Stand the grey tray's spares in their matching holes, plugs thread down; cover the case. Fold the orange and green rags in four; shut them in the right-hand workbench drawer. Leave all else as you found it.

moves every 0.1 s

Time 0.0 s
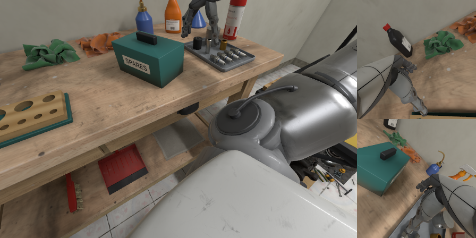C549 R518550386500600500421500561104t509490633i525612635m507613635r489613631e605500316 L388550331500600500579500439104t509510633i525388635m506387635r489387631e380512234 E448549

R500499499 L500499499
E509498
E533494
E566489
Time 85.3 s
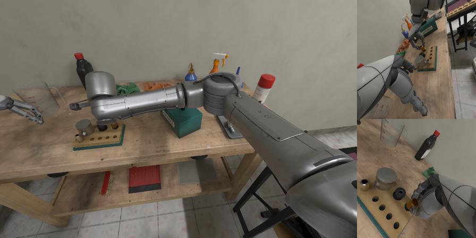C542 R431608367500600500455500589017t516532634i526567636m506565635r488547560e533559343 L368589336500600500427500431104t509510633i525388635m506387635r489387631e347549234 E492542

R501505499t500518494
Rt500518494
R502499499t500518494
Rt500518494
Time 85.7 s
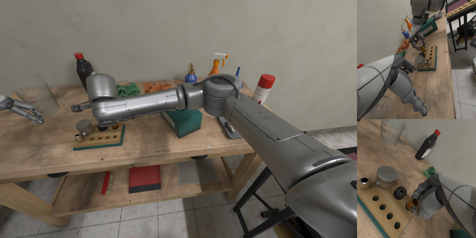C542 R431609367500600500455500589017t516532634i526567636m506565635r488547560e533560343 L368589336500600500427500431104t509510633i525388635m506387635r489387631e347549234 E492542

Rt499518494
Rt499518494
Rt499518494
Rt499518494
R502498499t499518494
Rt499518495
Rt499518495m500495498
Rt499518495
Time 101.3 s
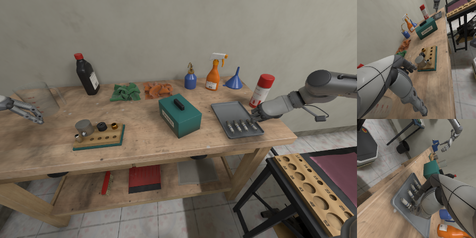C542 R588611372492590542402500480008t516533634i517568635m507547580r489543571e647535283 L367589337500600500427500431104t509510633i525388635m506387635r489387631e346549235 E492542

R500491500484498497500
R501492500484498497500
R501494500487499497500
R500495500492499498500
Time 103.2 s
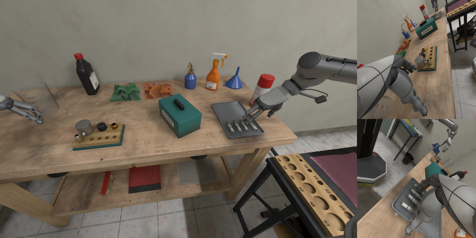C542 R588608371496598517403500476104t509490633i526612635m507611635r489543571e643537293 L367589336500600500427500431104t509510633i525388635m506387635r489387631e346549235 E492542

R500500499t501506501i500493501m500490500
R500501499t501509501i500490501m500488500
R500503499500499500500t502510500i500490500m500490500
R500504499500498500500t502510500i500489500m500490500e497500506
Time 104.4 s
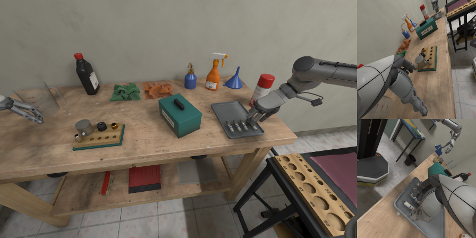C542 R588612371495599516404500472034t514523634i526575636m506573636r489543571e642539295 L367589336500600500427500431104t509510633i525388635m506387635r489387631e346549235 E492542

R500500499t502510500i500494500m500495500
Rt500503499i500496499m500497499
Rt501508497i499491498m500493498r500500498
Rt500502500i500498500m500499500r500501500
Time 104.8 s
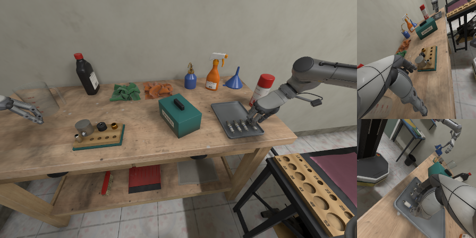C542 R587612371495599516404500472020t515531634i526568635m506567635r489543571e642539295 L367589336500600500427500431104t509510633i525388635m506387635r489387631e346549235 E492542

Rt500504500i500498500m500499500r500500499
Rt500509498i500497499m500497499r500500498
Rt500499500i500501500m500502500r500500501
hold
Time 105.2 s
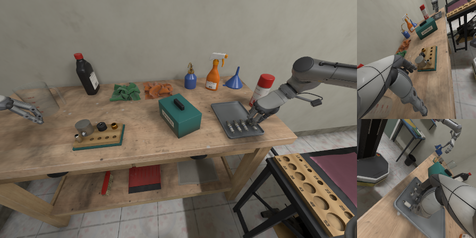C542 R587612371495599516404500472010t517538633i525564634m506564634r489544569e642539295 L367589336500600500427500431104t509510633i525388635m506387635r489387631e346549235 E492542

Rt499495502r500500502
Rm500501501
hold
hold
R500502499
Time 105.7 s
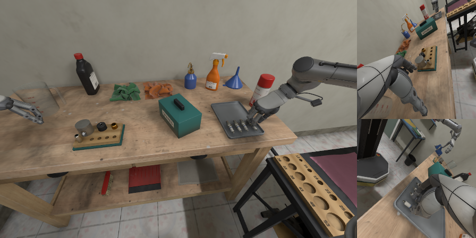C542 R588612371495599516404500472018t516534634i525567635m506568635r489544571e642539295 L367589336500600500427500431104t509510633i525388635m506387635r489387631e346549235 E492542

R500505499
R501509499
R501511499
R500510499
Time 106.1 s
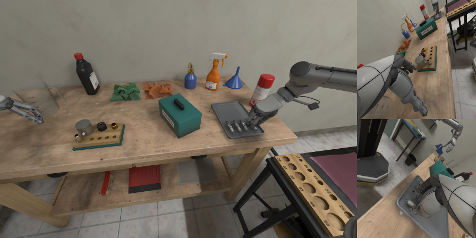C542 R588616371495599516404500472018t516534634i525567635m506568635r489544571e642540296 L367589336500600500427500431104t509510633i525388635m506387635r489387631e346549235 E492542

R500508499
R500506499
R500504499
hold
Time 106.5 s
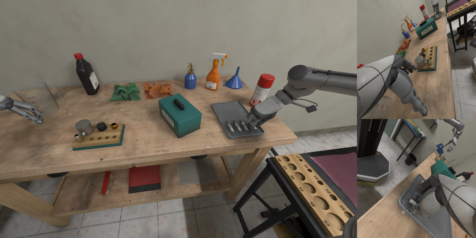C542 R588619371495599516404500472018t516534634i525567635m506568635r489544571e642541297 L367589336500600500427500431104t509510633i525388635m506387635r489387631e346549235 E492542

hold
Rt500501500
Rt501505500i500497500m500496500
Rt501506500i500496500m500495500
Ri500496500m500495500
Rt501505500i500496500m500494500
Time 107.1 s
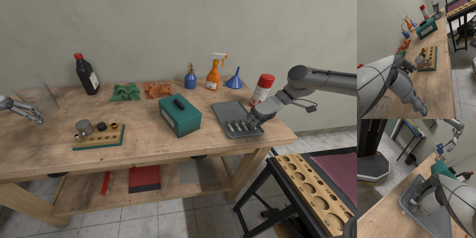C542 R588619371495599516404500472010t516538635i526564635m506563636r489544571e642541297 L367589336500600500427500431104t509510633i525388635m506387635r489387631e346549235 E492542

Rt500500499i500501500m500494500
Rt500502499i500499500m500499499
Rt501507498i499497499m500498498r500500499
Rt501512497i499495499m500497498r500500497
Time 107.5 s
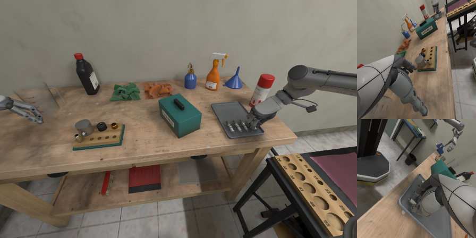C542 R588619371495599516404500472009t516538634i526564636m507562636r489544571e642541297 L367589336500600500427500431104t509510633i525388635m506387635r489387631e346549235 E492542

Rt501509498i499497499m500497499
Rt501508498i500496499r500500497
Rt500507498m500497498r500500497
R500500499t500507498r500500497
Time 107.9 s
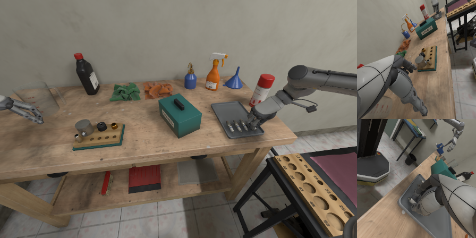C542 R588619371495599516404500472007t517539634i526564636m507562636r489544568e642541296 L367589336500600500427500431104t509510633i525388635m506387635r489387631e346549235 E492542

Rt500507498r500500497
hold
R500498499t501507498r500501497
R500491499
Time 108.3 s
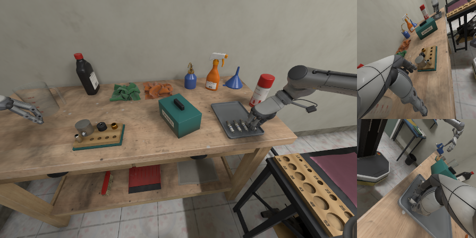C542 R587619371495599516404500472007t517539634i526564636m507562635r489544564e642541296 L367589336500600500427500431104t509510633i525388635m506387635r489387631e346549235 E492542

R500483499
R499474499t501507498r500501499
R495467501500502500500
R484463504498508500500t500504499i499498499m500498500
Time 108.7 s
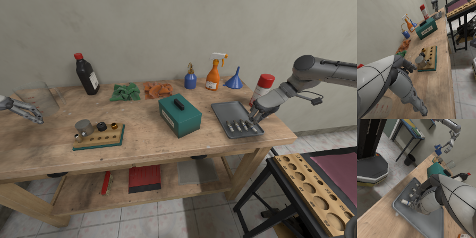C542 R587611371495598517404500473000t518545633i526560635m507559634r489545562e642538295 L367589336500600500427500431104t509510633i525388635m506387635r489387631e346549234 E492542

R474463507496513500500t500503499r500501499e494488507
R467467509495515500500t499497502i500499501m500500502r500498509e492490511
R464471510495517501500t500498502i501498501m500497501e491492513
R464474510496518501500t500499502
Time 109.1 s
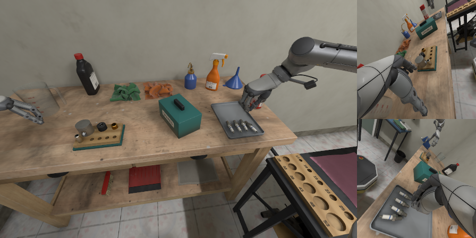C542 R573595375499599510400499495000t518544634i525559635m507558635r489543569e640534298 L367589336500600500427500431104t509510633i525388635m506387635r489387631e346549235 E492542

R464474510496517501500i500497500m500499500r500500503
R465476509496517501500t500504498i499497499m500498499r500501500
R477485504497511501500t501509497i499495499m500496498r500500497
Rt501511496i499495498m499494498
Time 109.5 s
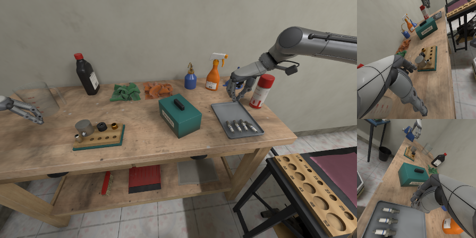C542 R560586379500600504402499518000t518546634i525557635m507555635r489544570e636531304 L367589336500600500427500431104t509510633i525388635m506387635r489387631e346549234 E492542

Rt500504499i500498499m500498499r500500497
R502500499500500500500t500503499m500499500r500500497
R501503497500498500500t500501500i499500500m500501500r500500499
R500509493500495500500t499495500i500504500m500506500r500500502
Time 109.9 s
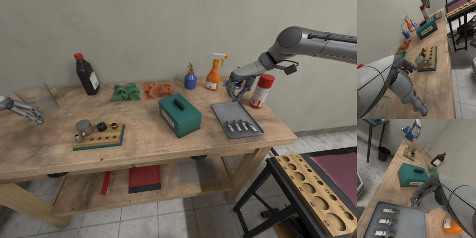C542 R559586378500600504401499517000t518546634i526557635m507555635r489544566e636531304 L367589336500600500427500431104t509510633i525388635m506387635r489387631e346549234 E492542

R502517489499491500500t498490500i500509500m500511500r500500504
R503524486498487500500t498489500i501510500m500511500r500500504
R503527484498486500500i500506500
R503528484498486499500
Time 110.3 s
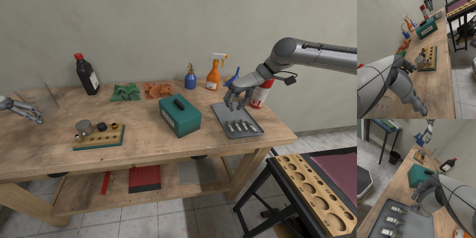C542 R560596373499600502400499500015t516536634i526567635m507566635r489544571e636535305 L367589336500600500427500431104t509510633i525388635m506387635r489387631e346549234 E492542

R503528485499488499500
R502529487499489500500
R502527491499492500500e497510507
R501523495e497507506
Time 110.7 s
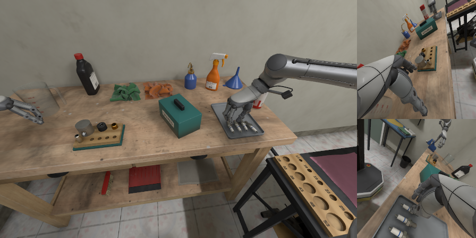C542 R561609368500600500401500484016t516535634i526567635m507567635r489544571e636540306 L367589336500600500427500431104t509510633i525388635m506387635r489387631e346549234 E492542

R500517498
R500513499500500500500
R501507499
R501502499
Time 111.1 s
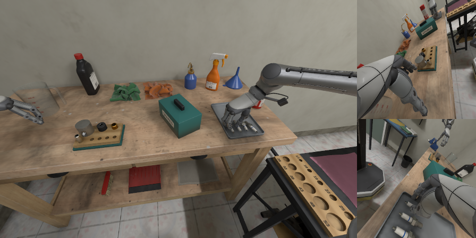C542 R561614368500600500401500483016t516535634i526567635m507567635r489544571e636542307 L367589336500600500427500431104t509510633i525388635m506387635r489387631e346549234 E492542

hold
hold
R500501499
R500504500
R500507500
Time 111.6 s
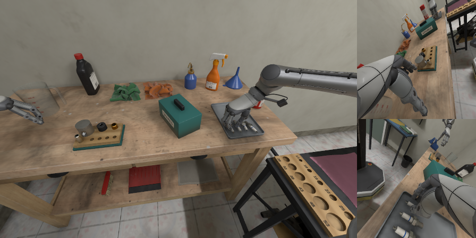C542 R561616368500600500401500483016t516535634i526567635m507567635r489544571e636543308 L367589336500600500427500431104t509510633i525388635m506387635r489387631e346549234 E492542

R500508500
R500507499
R501506499
R501505500
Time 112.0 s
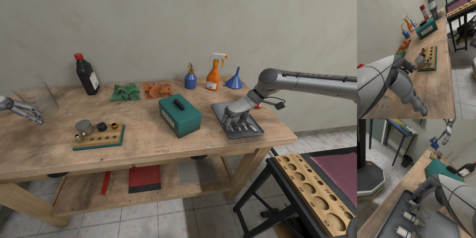C542 R561619368500600500401500483016t516535634i526567635m507567635r489544571e635545308 L367589336500600500427500431104t509510633i525388635m506387635r489387631e346549234 E492542

R500503500
Rm500501501
hold
Rm500503502
hold
Rt500502500i500499500m500501501
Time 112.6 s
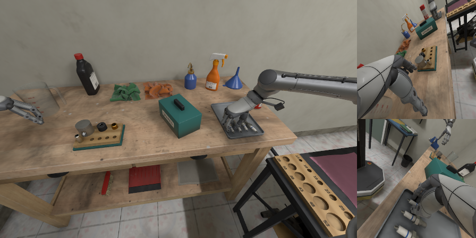C542 R561620368499600500401500483015t516535634i526567635m507565634r489544571e635545308 L367589336500600500427500431104t509510633i525388635m506387635r489387631e346549235 E492542

Rt501505500i500496500m500497501
hold
Rt501505500i500496500m500496501
Rt500501500i499500500m500501500
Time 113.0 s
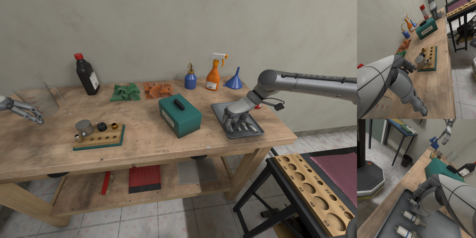C542 R561620368500600500401500483009t516537635i526564636m507562635r489544571e635545308 L367589336500600500427500431104t509510633i525388635m506387635r489387631e346549235 E492542

Rt501507498i499497499m500498499r500500499
R501501499t501514495i499494498m500495497r500500497
Rt502518493i499492497m500493496
Rt501516494r500500497
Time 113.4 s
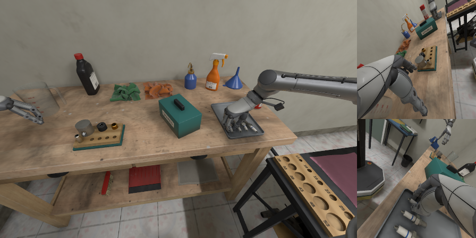C542 R561620368500600500401500484007t517539634i526563635m507562635r489544569e635545308 L367589336500600500427500431104t509510633i525388635m506387635r489387631e346549235 E492542

Rt501516494i498491497m499492496r500500497
Rt501516494m499492497r500500497
Rt501516494r500500497
Rt501516494r500501497
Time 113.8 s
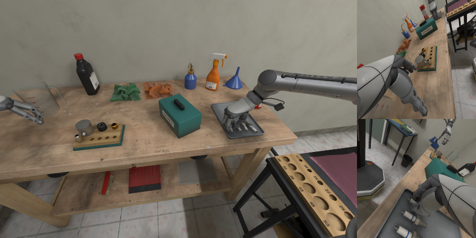C542 R561620368500600500401500483007t517539634i525563635m507561635r489544565e635545308 L367589336500600500427500431104t509510633i525388635m506387635r489387631e346549235 E492542

Rt501516495i499492497r500501497
R501499499t501516495r500501497
R501497499t501516495
R501495499t501516494r500501498
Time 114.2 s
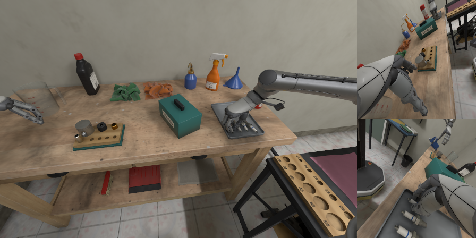C542 R561620368500600500401500483007t517539634i526563635m507561635r489545562e635545308 L367589336500600500427500431104t509510633i525388635m506387635r489387631e346549234 E492542

R500493499t501516494
R500492499t501516494r500502499
R501491499t501516494
R501491499t501516494
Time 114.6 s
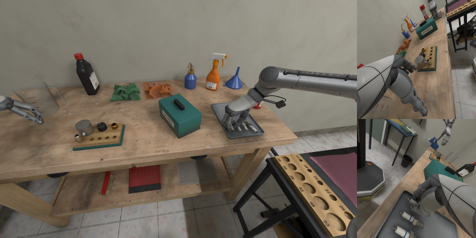C542 R561617368500600500401500483007t517539634i526563635m507561635r489547560e635544308 L367589336500600500427500431104t509510633i525388635m506387635r489387631e346549234 E492542

R501492499t501516494
R500495499t501516494
Rt501516494
Rt500516494
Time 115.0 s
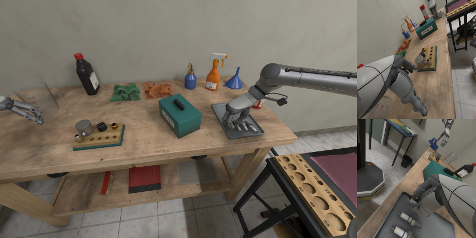C542 R561615368500600500401500483007t517539634i526563635m507561635r489547560e635543308 L367589336500600500427500431104t509510633i525388635m506387635r489387631e346549234 E492542

Rt500516494
R501498499t500516495
R501493499t500516495
R500486499t500516494
R498479501500502500500t500516494
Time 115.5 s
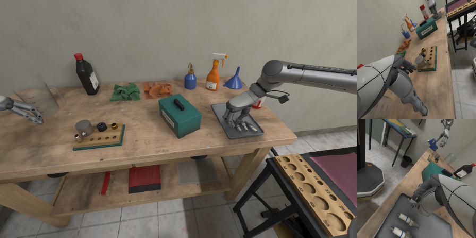C542 R561611368500600500401500484007t517539634i526563635m507561635r489547560e636542307 L367589336500600500427500431104t509510633i525388635m506387635r489387631e346549234 E492542

R496473503500504500500t500516494e498488500
R491467506500509500500t500516494e497484500
R486464510500515500500t500516494
R484466513500517500500t500516494
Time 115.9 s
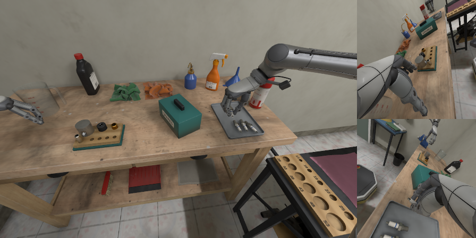C542 R556597372500600500400500501007t517539634i526563635m507561635r489547560e635536307 L367589336500600500427500431104t509510633i525388635m506387635r489387631e346549234 E492542

R483469513500518501500t500516495
R482472512500518501500t500516495
R480473511500517501500t500516495
R477475510499517502500t500516494
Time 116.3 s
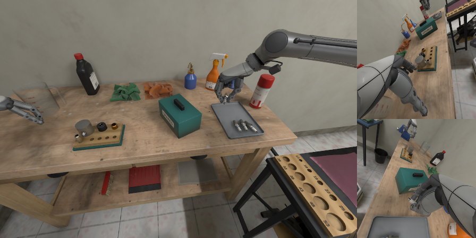C542 R547585377499600499404499527007t517539634i526563635m507561635r489547560e632531309 L367589336500600500427500431104t509510633i525388635m506387635r489387631e346549234 E492542

R473479508497517503500t500516494
R469483505496517504500t500516494e487491512
R466487502495516505500t500516494e486491513
R463491499494515506500t500516494
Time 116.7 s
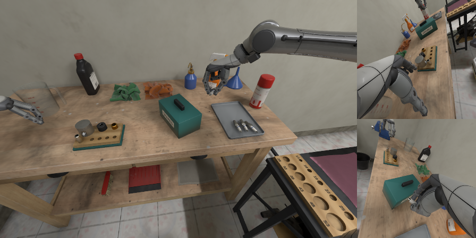C542 R533578379492599492413497550007t517539634i526563635m507561635r489547560e627528314 L367589336500600500427500431104t509510633i525388635m506387635r489387631e346549234 E492542

R461494498494515507500t500516494
R460495497494515508500t499516494
R460495497493515508500t499516495
R460496496493515507500t499516495i499493498
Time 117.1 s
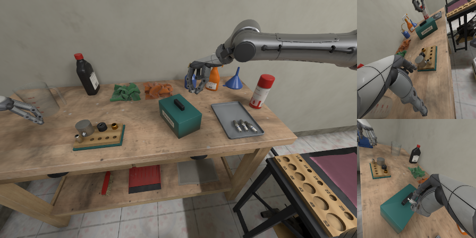C542 R514576378479597485427495568007t517539634i526563635m507561635r489547560e620527320 L367590336500600500427500431104t509510633i525388635m506387635r489387631e346549234 E492542

R460496496493515507500t499516495e479499517
R460496496493515508500t499516494e479499516
R460495496493515508500t499516494e477501517
R460496496494514509500t499516494
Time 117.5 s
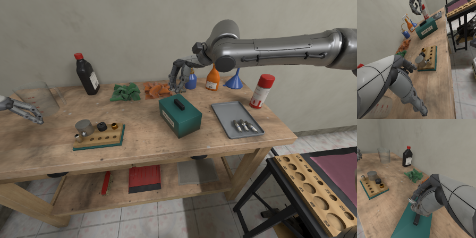C542 R496574377466592481444497583007t517539634i526563635m507561635r489547560e611526327 L367589336500600500427500431104t509510633i525388635m506387635r489387631e347549234 E492542

R460497495494514510500t499516494
R461499492495514511500t499516494
R462500490496513512500t499516494
R464502488497512513500t499516494
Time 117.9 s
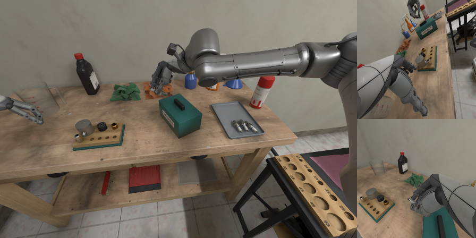C542 R480574374450585482460496592007t517539634i526563635m507561635r489547560e602533335 L367589336500600500427500431104t509510633i525388635m506387635r489387631e347549234 E492542

R466504487498511515500t499516494
R467505486500510516500t499516494
R468506485500509516500t499516494e478551513
R468507484500509516500t499516494e474554510
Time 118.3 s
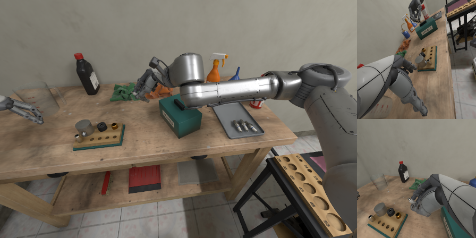C542 R462576368429570491478490597007t517539634i526563635m507561635r489547560e594552340 L367589336500600500427500431104t509510633i525388635m506387635r489387631e347549234 E492542

R468507483501509516500t499516494e470557507
R468507483501509516500t499516494e466560503
R468507484501509517500t499516494e462559499
R468508484501509517500t499516495e460557495
